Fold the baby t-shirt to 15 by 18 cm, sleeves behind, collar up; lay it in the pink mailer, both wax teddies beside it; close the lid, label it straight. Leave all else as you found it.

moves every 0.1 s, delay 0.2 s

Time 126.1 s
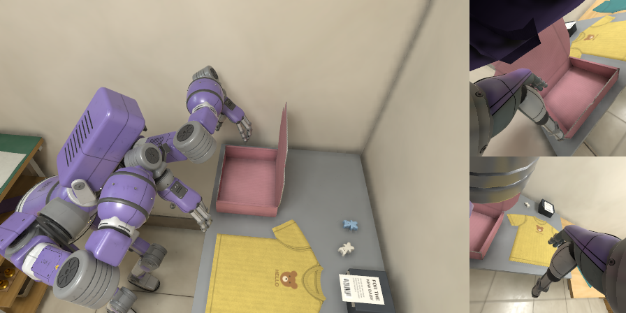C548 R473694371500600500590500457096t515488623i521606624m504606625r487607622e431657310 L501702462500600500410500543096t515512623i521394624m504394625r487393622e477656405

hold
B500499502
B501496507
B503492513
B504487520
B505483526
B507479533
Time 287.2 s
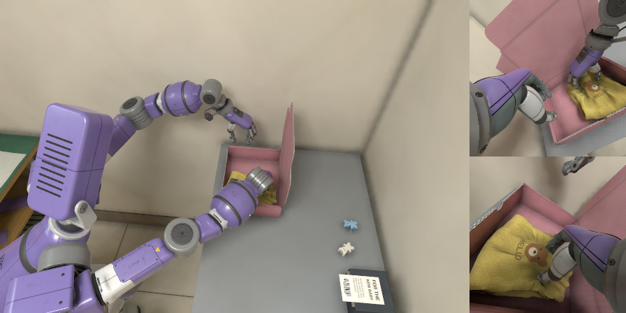C548 R526743426499600499528501596053t515517625i521584627m504585625r487588622e469696353 L510708459500600500401500510033t515477624i521429626m504429625r487429621e417685469

R500501500i500496499m500493500r500489500
R500498500i500498500m500495501r500492499
R501495500t500499500
R500492501501500499500r500497500
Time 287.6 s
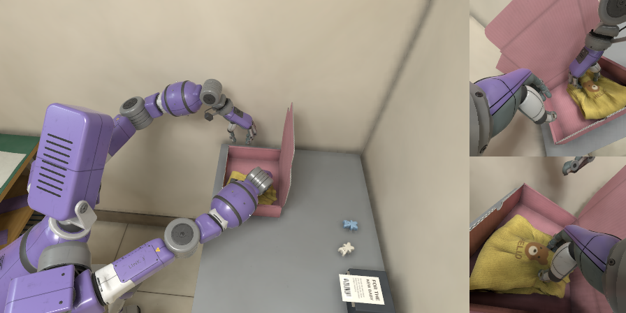C548 R526743427499600500528501596045t515519624i521578625m504578624r487577622e469696352 L510708459500600500401500510033t515477624i521429626m504429625r487429621e417685469

R499489501501501499500i500499500m500498500r500497500
R500487499500502500500i500499500 L500500500
R498482499500502500500t500498500i500501500m500504500r500507500
R496478499500503500500t500492500i500507500m500510500r500514500
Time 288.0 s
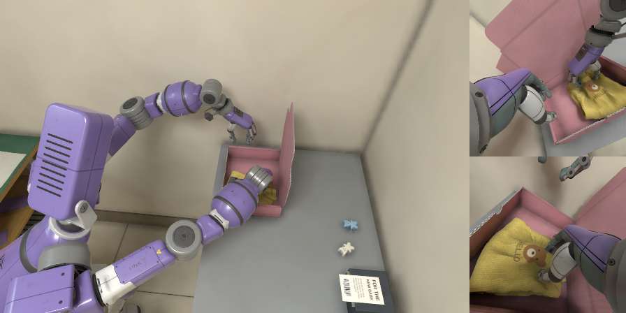C548 R526740427500600500529500596043t515518624i521577625m504575625r487572622e470696350 L510708460500600500401500510033t515477624i521429626m504429625r487429621e417685469

R497480497500504500500t500487500i500512500m500515500r500518500
Rt500485500i500514500m500515500r500516500e504493493
hold
hold
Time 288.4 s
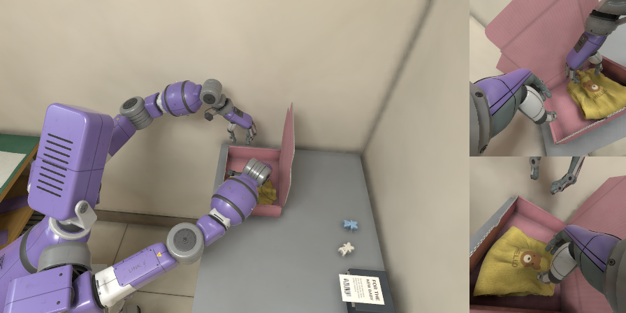C548 R525732426500600500533500594057t515511624i521583625m504583625r487583622e473692346 L510708460500600500401500510033t515477624i521429626m504429625r487429621e417685469

hold
Rt500502500i500499500m500499500
R499498499500502500500t500505501i500498501m500499500r500497500 L501501500m500501500
R498496497500505500500t500510501i500495501m500498500r500495500 L502502499499501500500t500499500i500501500r500501500
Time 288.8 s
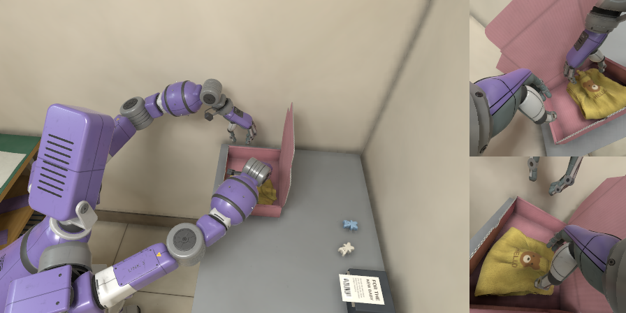C548 R525731426500600500534500594077t515501624i521592625m504593625r487593622e473691345 L510708460500600500401500510033t515477624i521429626m504429625r487429621e417685469

R497494494500509500500t500503500i500496500m500496500 L503504498499502500500t500496499i500503499
R496493494500511500500t500507500i500497500m500498500r500496500 L504505497499502500500t500499500i500501500m500501500
R496493494500512500500t501519498i500490499m500494499r500496500 L505506496499502500500t500497500i500502500
R497494494500511501500t500503500i500498500m500496500r500496500 L505507496498502500500t500500501i500500501r500501500
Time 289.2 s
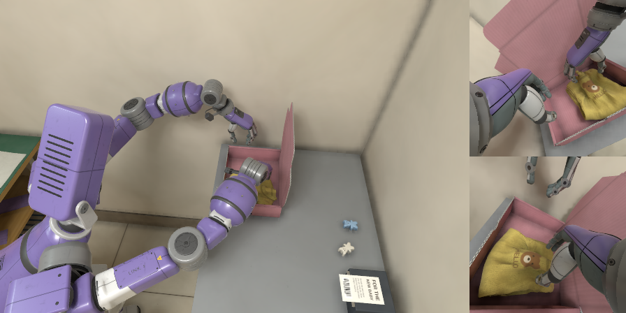C548 R524730425500600500540500591067t515508625i521588626m504591625r487589622e475690341 L511709459500600499401500512032t515476624i521430625m504430625r487429621e417686469

R498496494500512501500i500497500m500495500r500496500 L506508495498502500500t500497500i500502500
R499498495501512501500t499498500i500498500m500499500r500495500 L507509494498503501500t500500501i500501500m500501500r500501500
R500500495501513501500t500508499i500494499m500498500 L508510492498503501500t500501500r500501500
R500500494501513501500t500503500i500496500m500496500r500496500 L509511490498503500500t500501500m500502501r500502500
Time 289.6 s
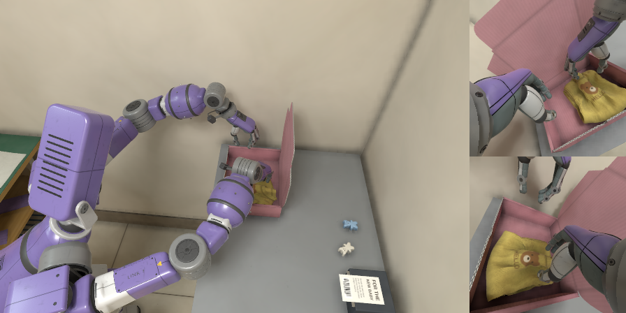C548 R523727422500600500556500583055t515515624i521584626m504585625r487584622e477687335 L513712457500600497401500515029t515474624i521431626m504430625r487430621e419687468

R499500495501513501500i500497500m500495500r500496500 L509513489498503500500t500499500
R500500495501513501500t500500501i500496500m500495500r500495500e500491496 L509515488498503500500i500501500m500502500
R500500496501513501500t500501500i500496500m500495500e499491497 L510515488498503500500t500496499i500503499m500501499
R499499497501513501500t500504500i500495500m500495500r500495500 L510515488497503501500t500499500i500501500r500501500
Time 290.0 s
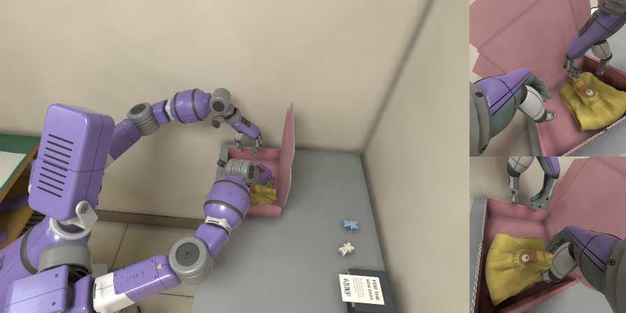C548 R523727420499600502571500571047t515518624i521579625m504581625r487579622e478686332 L517717453499600494402500519028t515475625i521432626m504432626r488432621e423690465

R500501498501513502500m500495500 L510514488497503501500t500499500i500501500m500501500
R501502499501513501500t500504500i500495500m500495500r500495500 L511514489498503500500i500501500m500502500r500502500
R503503499501512500500t500504500m500495500 L511513489498502500500t500496499i500502499m500501500
R504506499501511501500t500504500i500495500m500495500r500495500 L512513488498502500500t500498500i500502500m500501500
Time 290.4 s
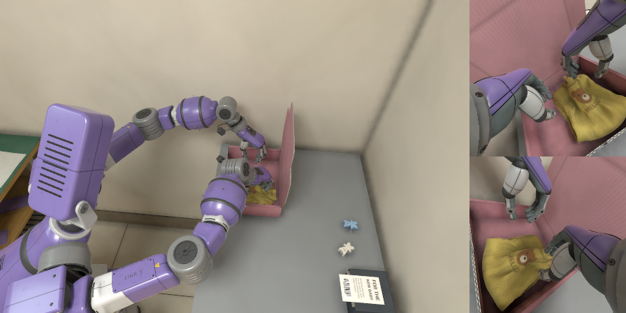C548 R523727419497600504583500555039t515520624i521573625m504575625r487574622e478683332 L521723448497599490403500524024t515472624i521434625m504433625r488433621e428693462

R507509498502511501500t500504500m500495500 L512514489498503500500t500496499i500501500r500501500
R508511499502512500500t500506499i500496500m500498500r500495500 L511514490498503501500t501492498i500504499m500502499r500502500
R507511499501512500500t501519494i500489497m500495498 L510514492499502501500t499500500i500499500m500499500
R505512499501511501500t500503500i500497500m500496500r500497500 L508514494499502500500t500495499i500503500m500501500
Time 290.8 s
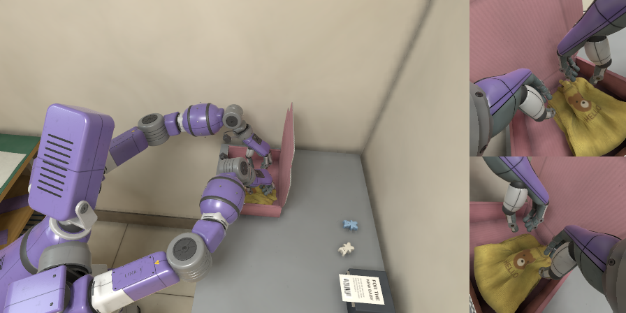C548 R525729418497600507592500540029t515525624i521568625m504569625r487569622e477684334 L526729443497599487404500528020t515470624i521436625m504435625r488434621e433696458

R505513499500507501500t500503500i500498500m500498500 L506515496t499504501i500499501
R504514500t500506499i500496499m500497500 L504515497t500499500m500501500
R503514500t500495501i500502500m500501500 L503514498t501493498i500504498m500503499
R502513500t500501500i500498500m500498500r500499500 L502512498t500503501i500499500m500501501
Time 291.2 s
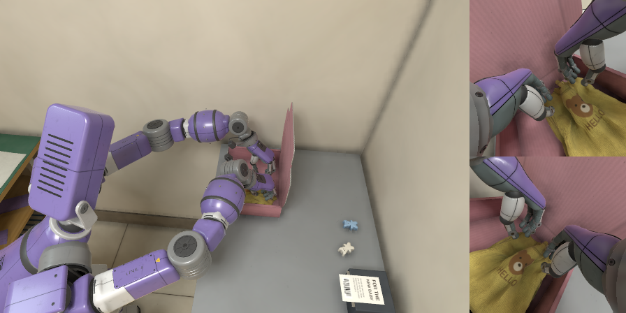C548 R527735418497600509597500525016t515533623i521562625m504565625r487565622e477686336 L529735440496599485405500530014t515466623i521438625m504435625r488436621e436698454

R501509500t499493502i500504502m500499501 L501509499t500504501
R500507500t500501500i500501500m500500501r500495500 L500506500
Rt500506498i500497499m500499499 L500503500i500499501
Rt501508498i500495499m500498499r500495500
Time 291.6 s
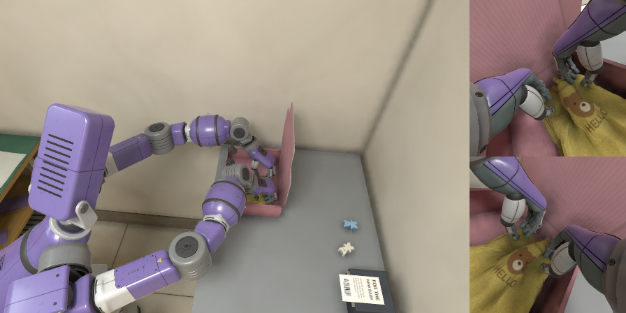C548 R528740418497600508597501525014t515533623i521561625m504564625r487564622e477689337 L530740439496599485405500530015t515467624i521437625m504437625r488436621e437701453

Rt500505499i500497499
Ri500499500m500499500
Rt500498501i500501500
Rt500497501i500502501m500501500
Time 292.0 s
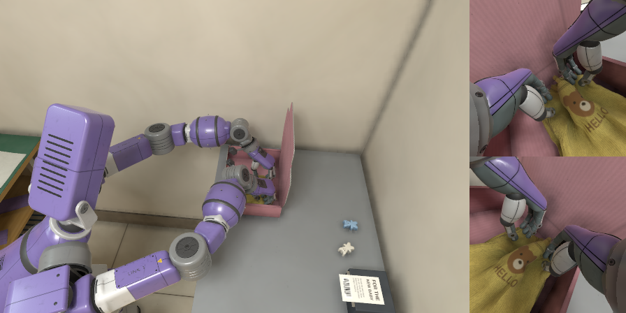C548 R528741418497600508597500525006t516539622i521558624m504562624r487559622e477690337 L530741439496599486405500530017t515469624i521436626m504437626r488436621e437702453

Rm500501501
Rt500497501r500499500 L499499500
Rt500497501
Ri500501500
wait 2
R500501500 L500501500
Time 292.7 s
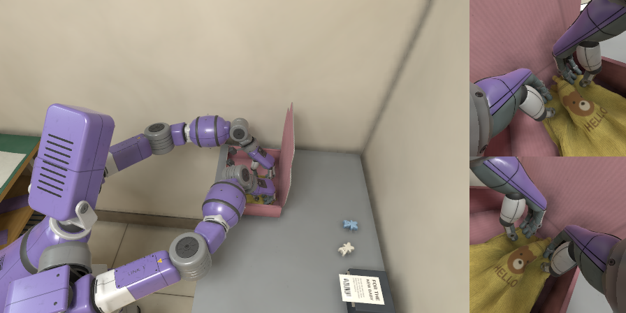C548 R528741418497600508597500525013t516534624i521561625m504563625r487557622e477690337 L530741439496599486405500530017t515469624i521436626m504437626r488436621e437701453

R500502500 L500502500
R500503500 L500503500
R500503500
Rt500499501 L500502500
R500502500 L500503500
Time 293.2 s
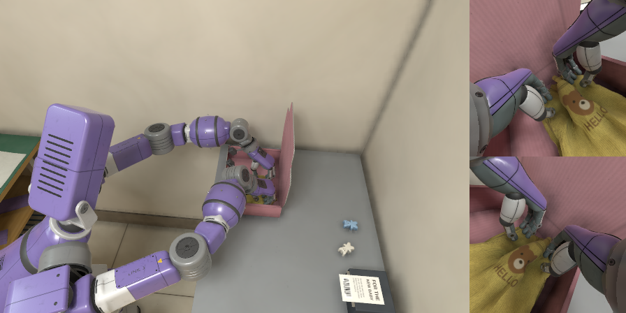C548 R528741418497600508597500525013t516534624i521561625m504563625r487557622e477690337 L530742439496599486405500530017t515469624i521436626m504437626r488436621e437702453

L500503499
Rr500499500 L500502499
R500502501m500499500 L500502500
L500503500
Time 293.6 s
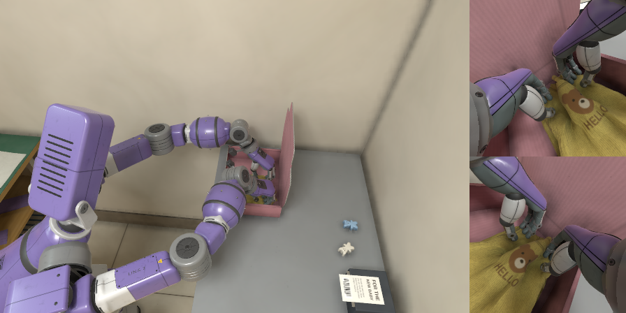C548 R528742418497600508597500525013t515534624i521561625m504563625r487557622e477691337 L530742439496599486405500530017t515469624i521436626m504437626r488436621e437702453

Lt500501500
R500501500i500499501
R500502499 L500502500
R500502498t500500499 Lt500501501m500499500
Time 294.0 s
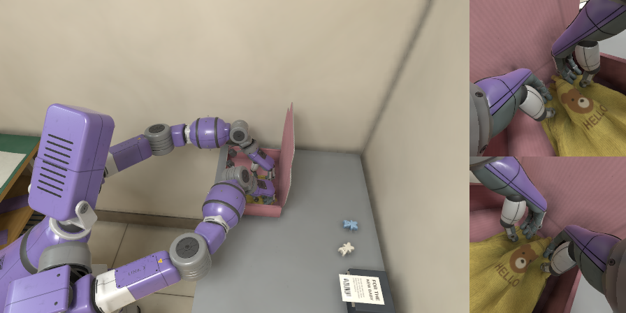C548 R528742418497600508597500525013t515534625i521561625m504562625r487556622e477691337 L530743439496599486405500530017t515469624i521436626m504437626r488436621e436703453

R500502498t500501500m500499500r500499500 L500502501
R500502498 L500502502
R500502497 L500503502m500499500
R500503497i500499500 Lt500502500
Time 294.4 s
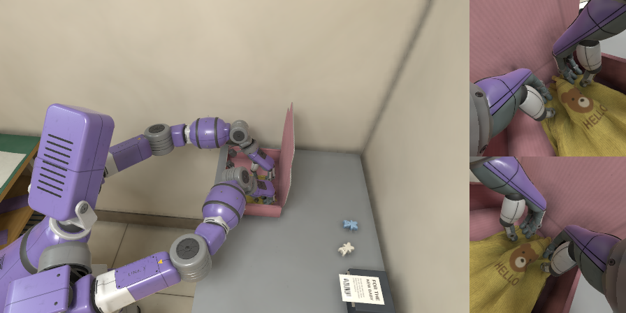C548 R528743417497600508597500525012t516535624i521560626m504562625r487556622e477691337 L530743439496599486405500530017t515469624i521436626m504437625r488436621e436703453

R501503497t499500500r500499500 L500503502
R501502497m500499500 Lt499503500
R500502497 L500503502m499500500
R500503497 L501503503
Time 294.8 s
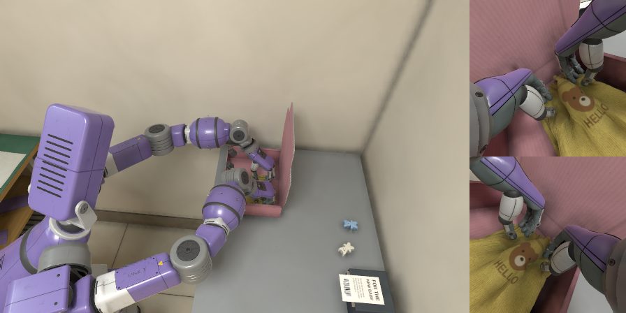C548 R528743416498600509597500525010t516535624i521560626m504561625r487555622e477691335 L530743439496599485405501530017t516469624i521436626m504436625r488436621e437703453

R500503497 Lt498503501
R501503496i500499499 L500503503
Rt499500500
hold
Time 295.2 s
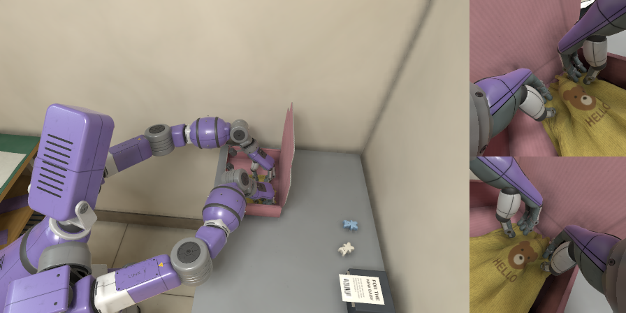C548 R528743415497600509597500525010t516536624i521560626m504560625r487555622e478691334 L530743440496599485405501530018t516469624i521436626m503437625r488436621e437703453

Lt497503500m501500500
hold
Lt497504500
Lm500500501
Lt497503501
L500503502t497504501i500499500m500498501r500499500
R500502498t499499500i500501500r500503500
Rt499496500i500503500m500503500r500508500 L500503503
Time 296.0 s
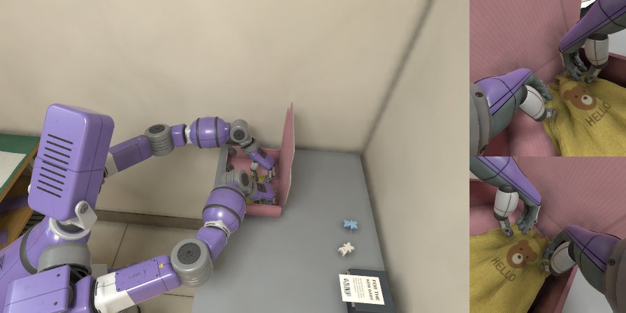C548 R528743415497600509597500525010t516535624i521559625m504560625r487555622e478691333 L530743440496599485405501530018t515470624i521436626m504437625r488436621e437703453

R501503498t499495500i500504500r500509500 L500503503t497504500
R501503498t499493500i500505500m500505500r500508500 L500503503
Rt499493501i500505501 L500503503t497504500m500498500
Rt498492501i500504501m500504501r500503500
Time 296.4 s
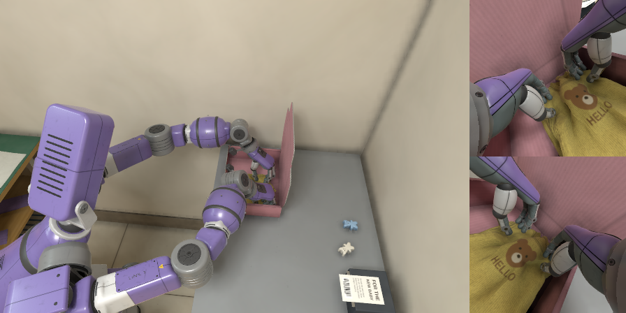C548 R528743414497600509597500525014t516534624i521562625m504562625r487562622e478691333 L530743441496599485405500530020t515470624i521435626m504436625r488435621e437703453

Ri500503501m500503501 L500503502
Rt498493500 Lm499498501
hold
Ri500501500
Rt499495501 Lm500499501
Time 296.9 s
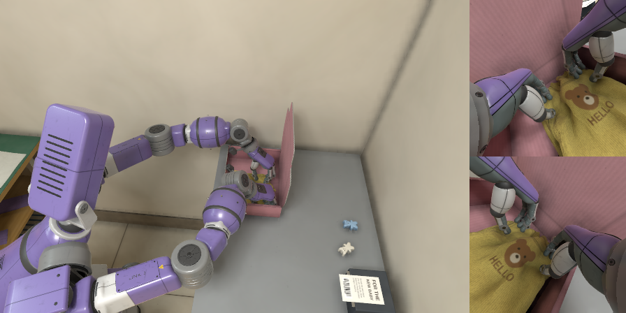C548 R528743414497600508597500525022t515529624i521566626m504566625r487566621e478691333 L530743441496599485405500530021t515471624i521435626m504435625r488435621e437703453

Rt500500501i500497499m500499499r500496500 Lt498503501
Rt501507499i500494498m500497499r500494500
R500501500t501511498i500492498m500496499 Lt498504501i500499499m500498500r500499500
R500500500t501507498i500495499m500498500 L500502502
R501498500t500504499 L500500502t498506501i500498500m500497500r500498500
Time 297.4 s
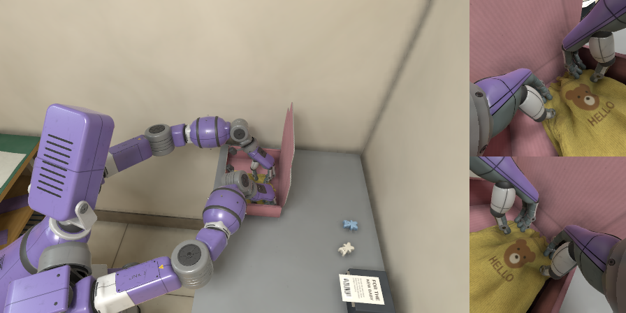C548 R528743414497600508597500525021t515529624i521564625m504565625r487563621e478691333 L530743441496599485405501530021t515471624i521435626m504435626r488435621e437703453

R501496500t500498500i500502500m500501500r500503500 L500497501m500497500
R500493500t499492501i500507501m500504500r500508500 L500494501t498506500i500498500r500498500
R500490500t499490502i500509502m500505501r500509500 L500491501i500499500
R499486500499500499500t499491502i500507501m500505501r500507500 L499487501501499500500t501502500i500499500r500498500
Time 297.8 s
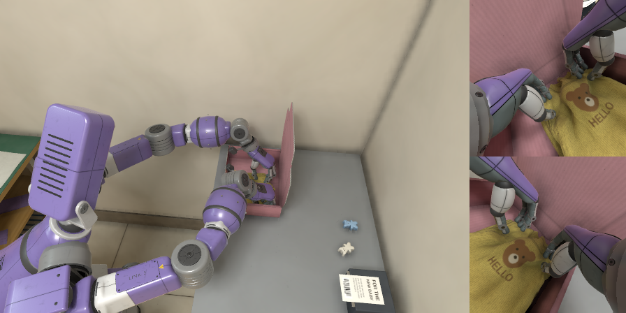C548 R528742414497600508597501525012t516535622i521560624m504563625r487560621e478691333 L530743441496599486405500530026t514474625i521434625m504432626r488434621e437702453

R497481500t500494501i500505500m500504500r500505500 L497480502502497500500t502498500
R494476500498500499500t500496500i500504500m500504500 L494475504503495499500i500499500
R493474498498501499500t500496500i500504500m500504500r500504500 L492474505503495499500t501497499
R490475498498500498500 L490474507503496498500
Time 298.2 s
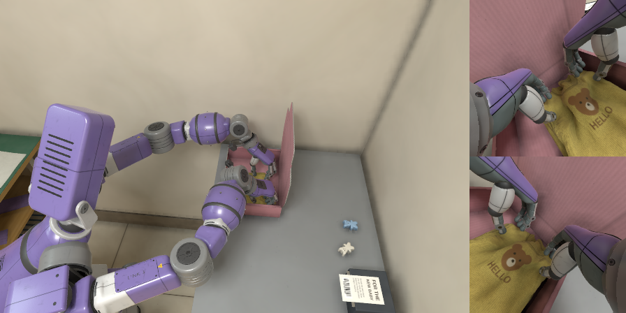C548 R527736414498600507597500525030t515525624i521569625m504569625r487570621e478688332 L530737442496599487404500528031t514478625i521432625m504432625r488432621e436699454

R489478495498500497500t500496500i500504500m500504500r500504500 L488476507503496497500
R485480492498500496500t500496500r500503500e500482488 L484477507503496496500t500501500i500499500r500499500
R482482488499500496500t500495500i500505500m500505500r500505500e500482483 L480480508503497496500
R479483484499500497500i500503500m500503500r500503500e500482479 L477480510503497496500m500499500e473491520
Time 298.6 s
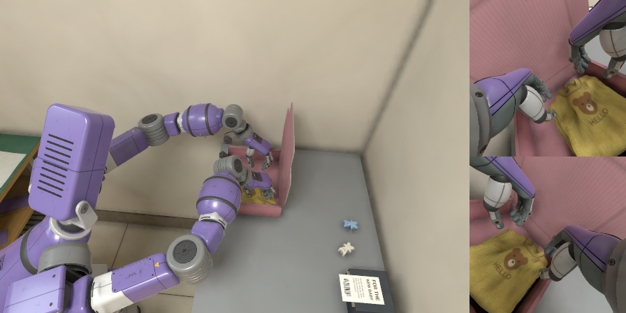C548 R524726413502600504597497525038t515521624i521573625m504573625r487574621e478681331 L526726445500600492402502521028t515475624i521432625m504432625r488431621e431695460

R477485482499500497500t500495500i500505500m500505500r500505500 L474482510503496496500e473493519
R480486484499500497500m500503500 L477484508503497497500e475495515
R489494491 L487493505502498499500
R497499498499500500500
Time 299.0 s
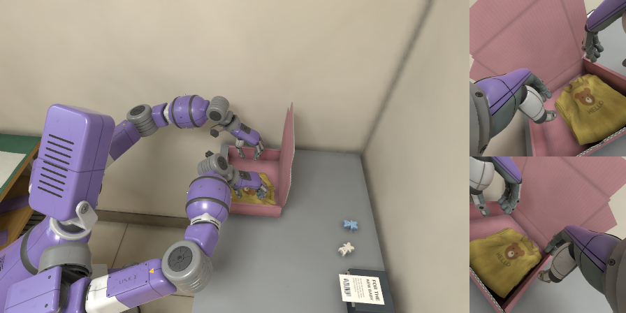C548 R515718406508600503597492525047t514516624i521578625m504578625r487578621e478674323 L516717449507600497402507516030t515475624i521431625m504431625r487430621e419692468

hold
hold
R500500494m500501500 L501500499500497500500
R499500488t501499500i500501500r500501500 L503500498500494500500
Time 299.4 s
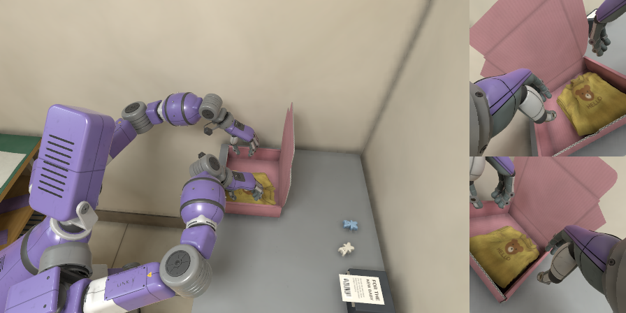C548 R512716404509600502596491525052t514513624i521580625m504580625r487581621e477672320 L513715450508600499401508515030t515475624i521431625m504431625r487430621e416691470

R499499482 L505501497500490500500
R498499477t500498500i500502500m500502500r500502500 L506502497500487500500
R498499474t500498500 L506503498500486501500
R498499471t500498500i500502500m500502500r500502500 L507503497500485501500
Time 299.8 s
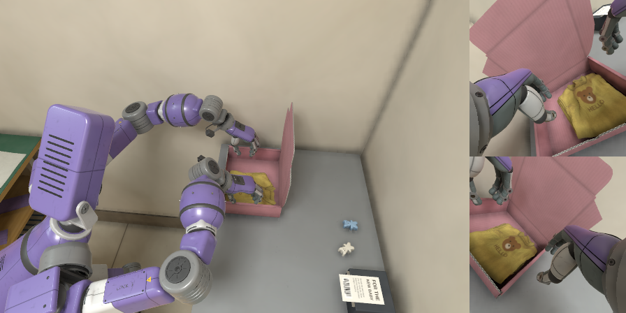C548 R512716399509600502596491525053t515513624i521581625m504581625r487581621e478672316 L514715450508600499401508506030t515475624i521431625m504431625r487430621e417691469

R498500471 L507503496500485500500
R498500470t500498500m500501500e497498471 L506504497500485500500
R497500469i500501500m500501500r500501500 L506505497500485501500
R497500467500500499500i500501500m500501500 L507505497500484501500
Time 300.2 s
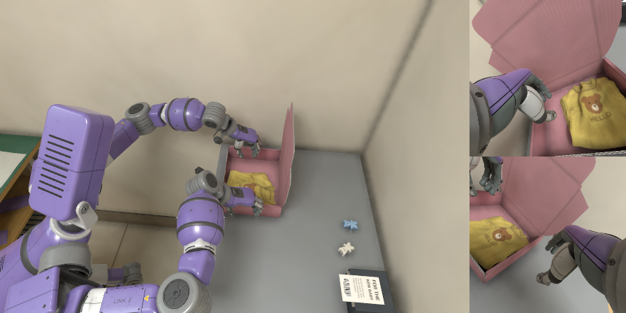C548 R511716387509600503596490525057t515511624i521583625m504583625r487583621e478673304 L517716448507600501402507484030t515475624i521431625m504431625r487430621e421690467

R497501465i500501500m500501500 L507506496500484501500
R497500464500499499500t500499500i500501500m500501500r500501500 L507507497500483501500e513496489
R498500464m500501500 L507507497499483501500e514496488
R498500463t500499500i500501500m500501500r500502500 L507508496499483501500e515498487
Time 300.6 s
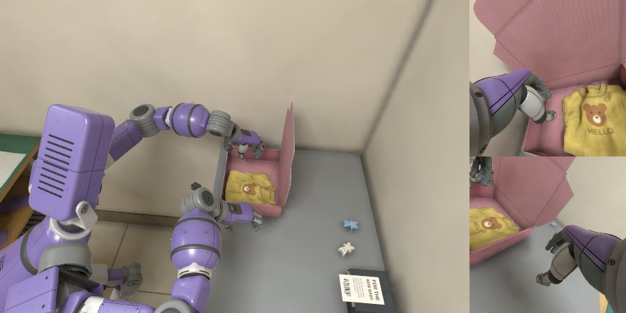C548 R510716373510599503596489525060t515510624i521584625m504584625r487584621e476673289 L520719447506600502408506462030t515475624i521431625m504431625r487430621e426690464

R497501464500500499500m500501500 L507510496500484502500e515501486
R497499464 L507509497500484501500e516501485
R497500462 L507511497499483501500e516502484
R497501461500500500500t500499500i500501500 L507513496499483501500e515501483
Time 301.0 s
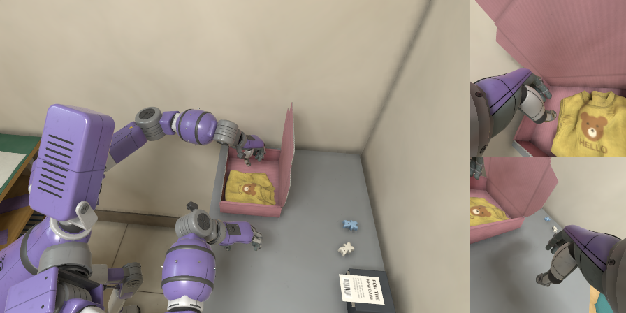C548 R509716358512599503596488526061t515509624i521585625m504585625r487586621e471676274 L523722446503600502420504440030t515475624i521431625m504431625r487430621e432689458

R497501461 L507514496499483501500
R497501462500500499500 L507515496499483501500
R497502467 L506517497499484501500
R498501473 L505517498499485501500
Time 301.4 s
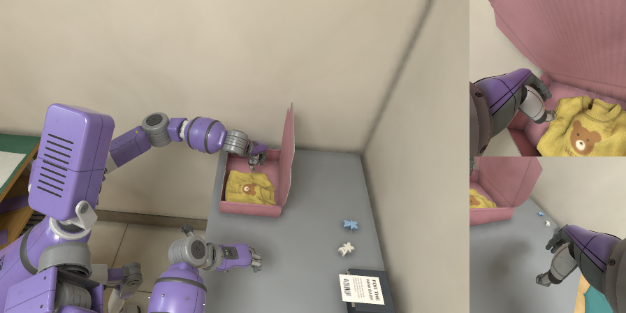C548 R507716341513599504596487526062t515508624i521585625m504585625r487586621e462680259 L526727444501600501438501422030t515475624i521431625m504431625r487430621e439689451

R498500480 L503517499500489501500
R498500485500500500500 L503518499500493500500
R499500489 L502518499500496500500
R500500492 L501515499500497500500
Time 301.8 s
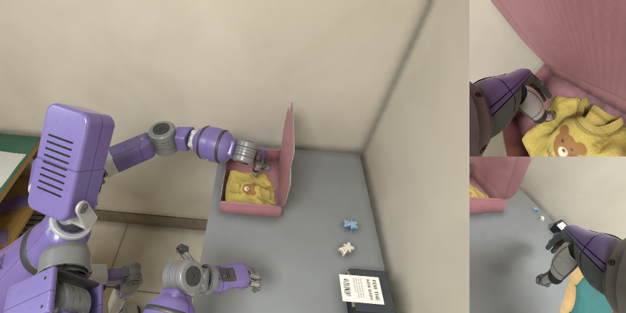C548 R506717329514599504596486526063t515508624i521586625m504585625r487586621e453684249 L528735443500600499456499410030t515475624i521431625m504431625r488430621e444692443

R500500496 L501511500
R500500498 L500508500500498500500
L500504500
hold
